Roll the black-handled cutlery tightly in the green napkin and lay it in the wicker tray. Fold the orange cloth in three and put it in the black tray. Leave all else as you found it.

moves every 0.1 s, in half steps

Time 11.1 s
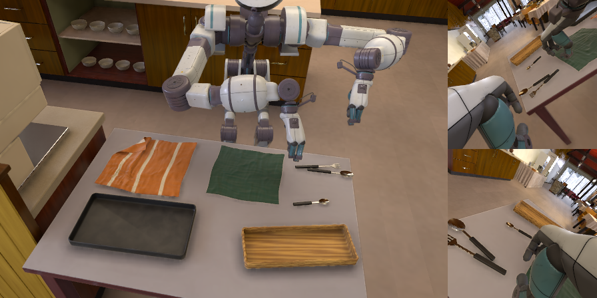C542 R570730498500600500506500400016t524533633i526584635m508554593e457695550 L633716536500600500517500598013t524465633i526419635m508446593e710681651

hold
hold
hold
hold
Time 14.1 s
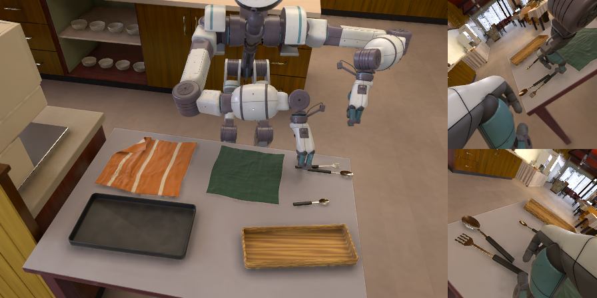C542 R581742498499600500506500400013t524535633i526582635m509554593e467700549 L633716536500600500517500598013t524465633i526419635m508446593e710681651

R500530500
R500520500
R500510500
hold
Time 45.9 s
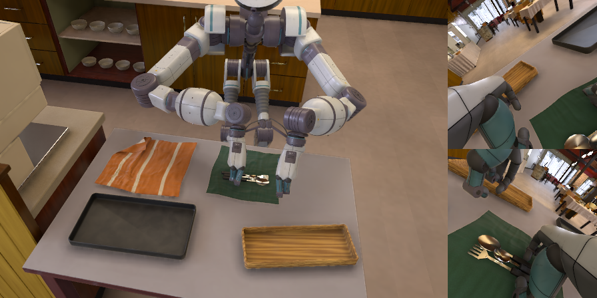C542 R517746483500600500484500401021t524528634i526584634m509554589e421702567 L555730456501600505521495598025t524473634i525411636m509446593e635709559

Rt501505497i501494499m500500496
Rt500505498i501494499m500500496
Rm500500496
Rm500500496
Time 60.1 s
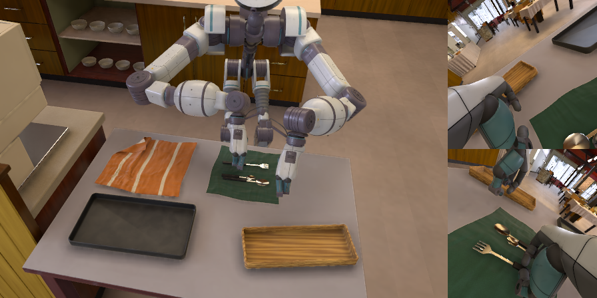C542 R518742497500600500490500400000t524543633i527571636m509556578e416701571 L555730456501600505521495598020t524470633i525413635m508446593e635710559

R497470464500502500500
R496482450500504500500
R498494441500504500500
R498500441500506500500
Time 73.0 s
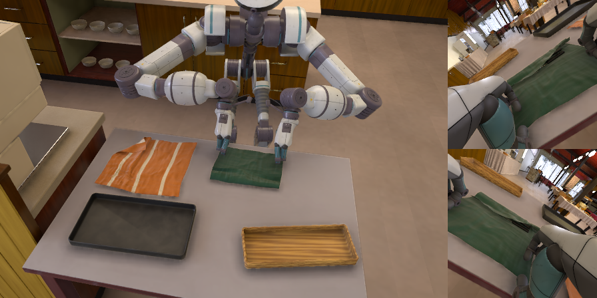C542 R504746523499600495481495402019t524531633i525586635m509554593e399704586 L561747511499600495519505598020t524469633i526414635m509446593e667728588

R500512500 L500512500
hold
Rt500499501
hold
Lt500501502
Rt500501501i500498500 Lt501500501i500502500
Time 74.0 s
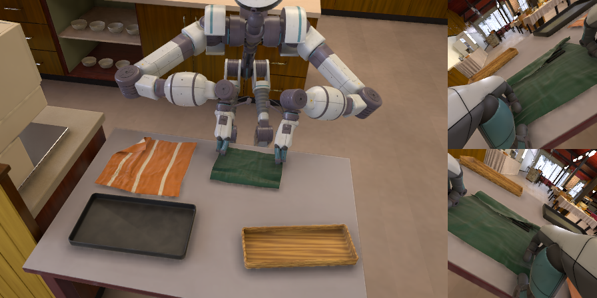C542 R504747522499600495481495402014t524533633i526581635m509554593e399704586 L561747510499600495519505598014t524466633i526419635m509446593e667728587

R496506483t501502500i501495500 L497506480i501505500
R497506488t500503500i500495500 L499506486t501498501i501505500
R498506492t500504500i500495500 L500506492t501497500i501505500
Ri500496501 Lt500496500i500505500
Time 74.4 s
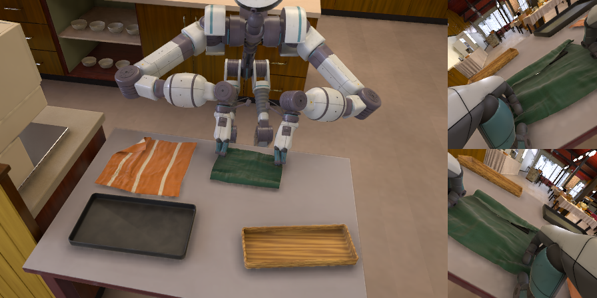C542 R503747519499600495481495402008t524536633i527574635m509554593e399704585 L560747508499600495519505598008t524464633i527425635m509446593e665728586

Rt500504501i500496501 Li500505500
Ri500495500 Lt500497501i500504501
Rt500504500i500495500 Lt500497501i500504501
R500506500t500505500i500495500 Lt500496501i500504501
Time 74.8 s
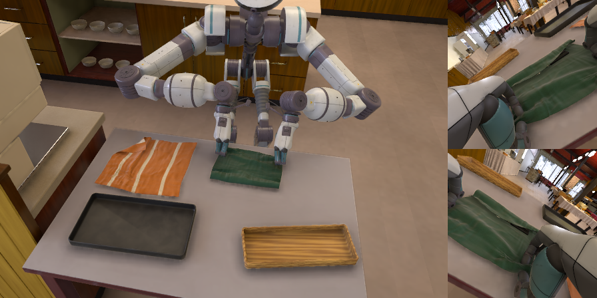C542 R503747519499600495481495402002t524539633i527569635m509554593e399704585 L560747507499600495519505598002t524460633i527430635m509446593e665728586

Ri500495500 Lt500495500i500505500
Rt500505500 Lt500495500i500505500
Rt500504500i500496500 L500506500t500495500i500500501
Rt500505500i500499500 Lt500499500i500499500
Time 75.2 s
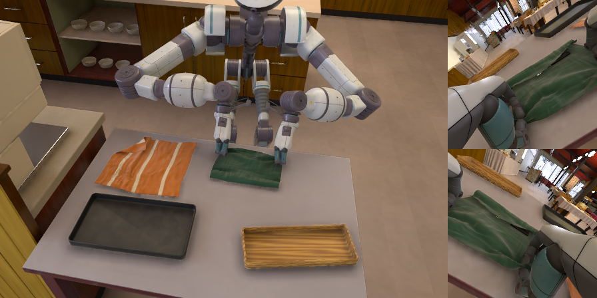C542 R503747519499600495481495402000t524544633i528565635m509554593e399704585 L560747507499600495519506598000t524456634i528434636m509446593e665728586

Rt501505500i500501500 Lt501497499i501503499m500500499
R500504498t501501500i500499500 Lt501496497i501506497m500500496
R499496494t501503498i501496498m500500499e500490498 L499496494t501494497i501508497
R497484488t501505497i501493497m500499496 L497484488m500500496
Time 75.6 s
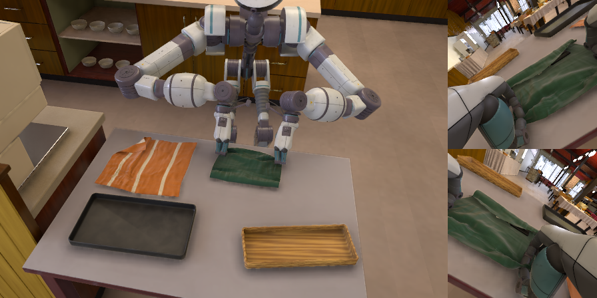C542 R503747519499600495481495402000t524545634i528565635m509554593e400703585 L560747507499600495519505598000t524455633i528436635m509446590e665727586

R495468481t501507496i501493496 L495466481i501506497m500500496
R496458476m500500496 L494458477t500493497m500500496
R496460476m500500496 L495460479i501507496m500500496
R496470483m500500496 L498472484m500500496
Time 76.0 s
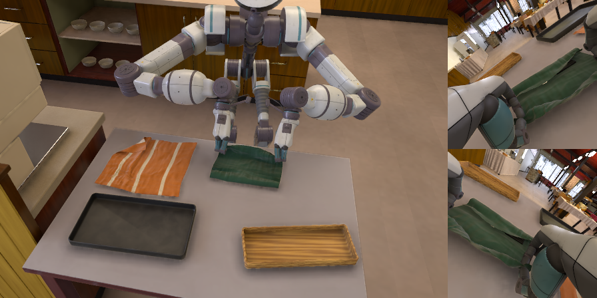C542 R502739514499600495481495402000t524545633i528565635m509554588e400699583 L559739503499600495519505598000t524455633i528436635m509445585e662724581

R498486492t501507497m500500496 L500486490t501493497m500500496
R500496498m500500496 Lm500500496
Rm500500496
Rm500500496 Lm500499497
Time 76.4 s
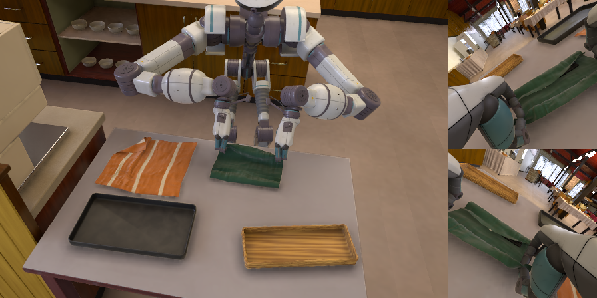C542 R502737513499600495481495402000t524545633i528565635m509554582e400699583 L559738501499600495519505598000t524455633i528436635m509445580e662723580

Rm500501497
hold
R499498496m500502499 L500498498
R497492488 L497492488
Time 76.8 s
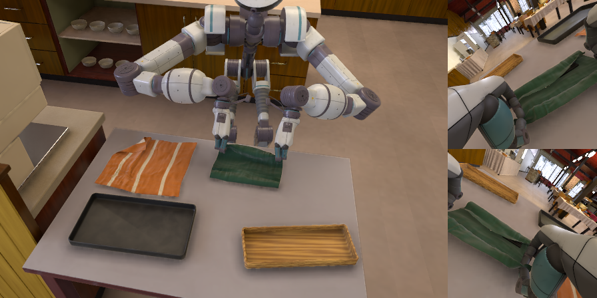C542 R502737513499600495481495402000t524545633i528565635m509555579e400699583 L559737501499600495519505598000t524455633i528436635m509444578e662723580

R496484474m500501499 L496484474
R491480455 L492480459e482482476
R489478439 L490478445
R488480433 L489478437
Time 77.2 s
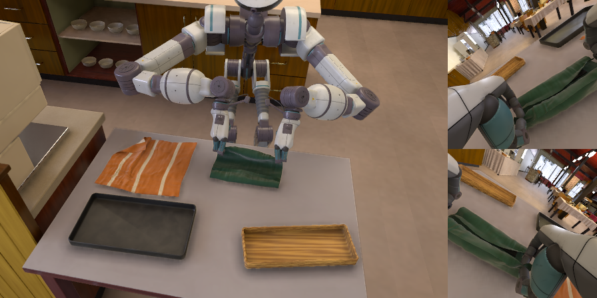C542 R500733504499600495481495402000t524545633i528565635m509556578e402697581 L557733493499600495519505598000t524455633i528436635m509444578e658720575

R487482431 L488482435
R487488429 L488488433
R487494429 L488494433
R487502431 L488500433e467488475
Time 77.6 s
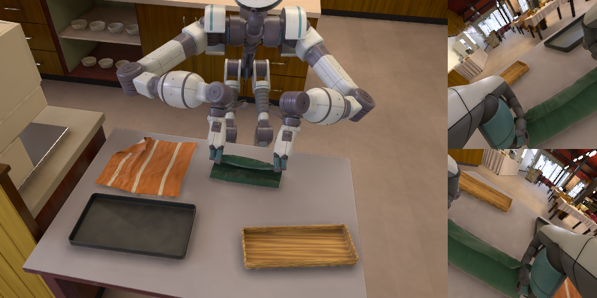C542 R497730489499600496481496402000t524545633i528565635m509556578e405695577 L555731479499600496519504598000t524455633i528436635m509444578e649718569

R488508433 L489508437e470488479
R489514439 L490512441
R490516443 L489514447
R490520445 L490518451
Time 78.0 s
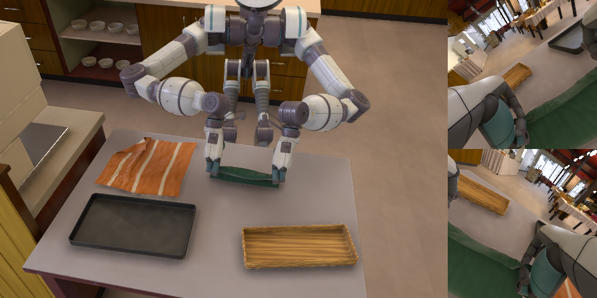C542 R495732475499600496481496402000t524545633i528565635m509556578e410695574 L552733466499600496519504598000t524455633i528436635m509444578e642716564

R492522450 L491522455
R492528461 L495528462
R495530470 L495530472
R498524482 L496524483
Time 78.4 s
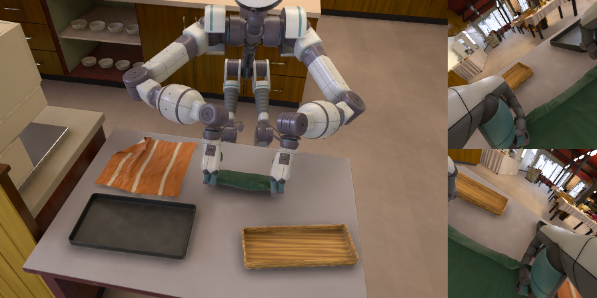C542 R493738466499600496481496402000t524545633i528565635m509556578e413698572 L551738458499600496519504598000t524455633i528436635m509444578e637717562

R498516490 L498516490
hold
R500502500
hold
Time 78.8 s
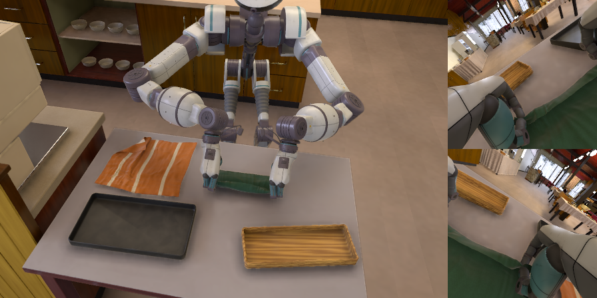C542 R493740465499600495481495402000t524545633i528565635m509556578e413698572 L550740457499600495519505598000t524455633i528436635m509444578e636718562

hold
R500500500 Li501506497
R500498500t500502501i500500501m500500502 L500498500t500498501i500500501m500500502
Rt499487509i497516509m500499508 Lt499512508i497483509m500501507
Rt496476512i494531512m500499509 Lt497522511i494468512m500501513
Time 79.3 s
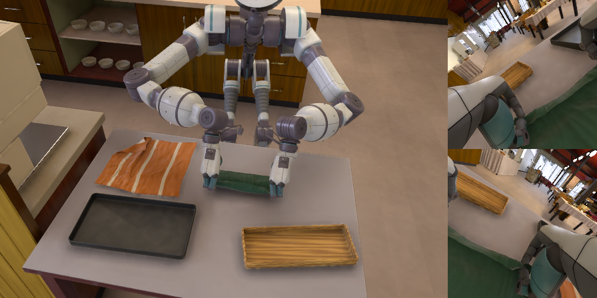C542 R493740465499600495481495402000t524543636i527568638m509555581e413698572 L550740457499600495519505598000t524456635i527432638m509445581e636718562

Rt496476509i495530509m499500507 Lt495527511i494467510
R500500498t497482505i497520504m499500507 L501500498i497480504m500500507
R497496488m500500506 L499498488t498510503m500500503
R496494476 L496494476
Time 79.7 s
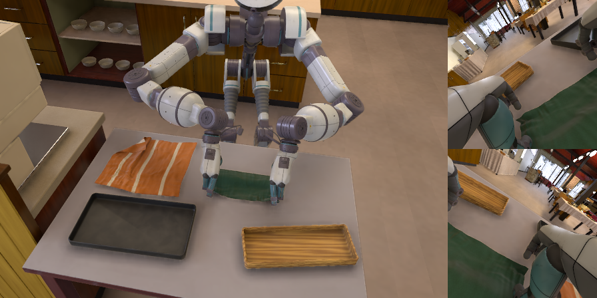C542 R493739464499600495481495402039t520518646i522599648m508555591e414698571 L550740456499600495519505598039t519483646i522401648m509446592e636718562

R495492470 L493492471
R495492472 L493492473t502500500e484482485
R496486483t501499500 L498486482
R500480498 L501478498
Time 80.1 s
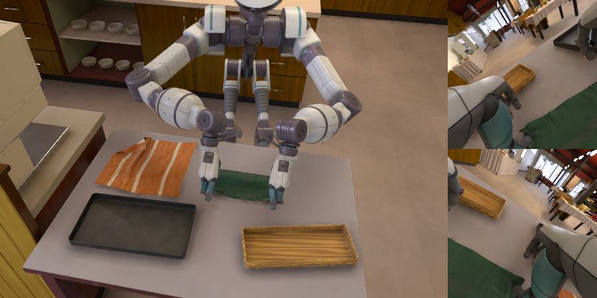C542 R492737459499600496481495402041t520516646i522600648m509555593e416697569 L549738450499600495519505598041t521484647i522400648m509446593e632714559

R500472525t502500500 L509474518
R498470550502500500500t501500500 L518470541502500500500
R496472583504500499500 L531472569504500499500
R495478604506500499500 L540480587506500499500
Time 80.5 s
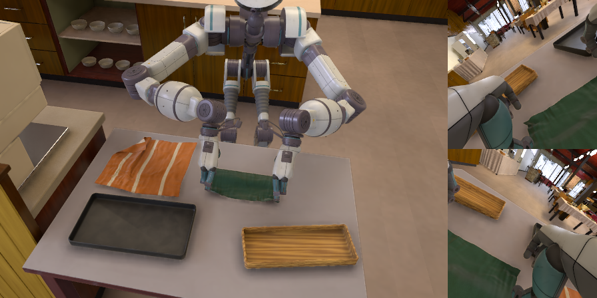C542 R491732469500600496481496402041t521516646i522600648m509555593e411695573 L553732458499600496519504598041t521484647i522400648m509446593e639714562

R496488594508500500500 L536490580508500498500
R497494565 L526492555e538496520
R499500531 L513498526506500499500
R498502509504500499500
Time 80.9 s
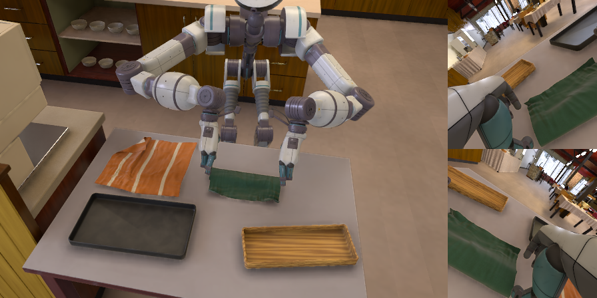C542 R491729484500600499481499402041t521516646i522600648m509555593e404694578 L559730471500600499519501598041t521484647i522400648m509446593e648714567

hold
hold
R503508503 L493508506
R506520507 L484520510
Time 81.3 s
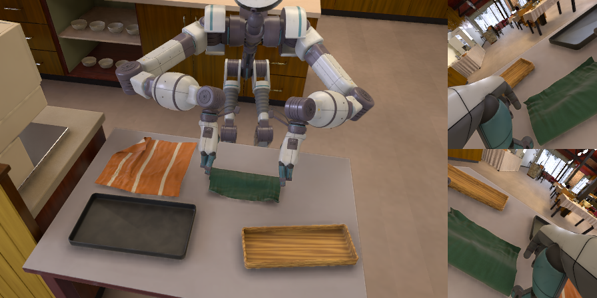C542 R491730484500600500481500402041t521516646i522600648m509555593e404694578 L558731471500600500519500598041t521484647i522400648m509446593e647715566

R506536507500498500500 L476536512
R503544505 L474544513
R503546503 L482546511
R503542503 L491540504
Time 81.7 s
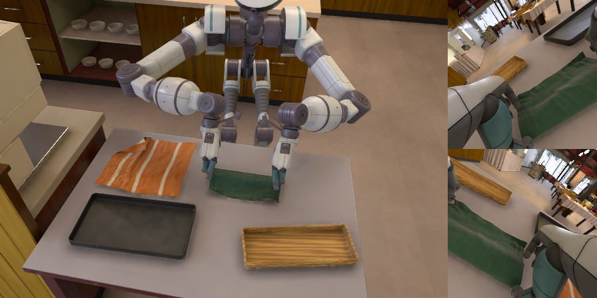C542 R492739485500600500482500402041t521516646i522600648m509555593e404698579 L554739474501600500519500598041t521484647i522400648m509446593e646719567

R500532502 L499532502500498502500
R500518500 L500520500
R500508500 L500510500
hold
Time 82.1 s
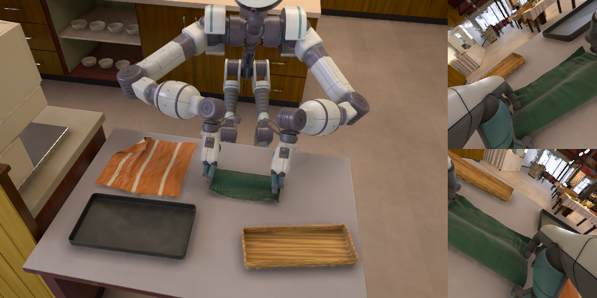C542 R492743485500600500482500402041t521516646i522600648m509555593e404700580 L553744474500600500518500598041t521484647i522400648m509446593e645722569

hold
Lt501501500
hold
R500506500t502503494i501497494 L500506500t502497494i501503494
R500512500t502505492i502496492 L500512500t502496492i501505492
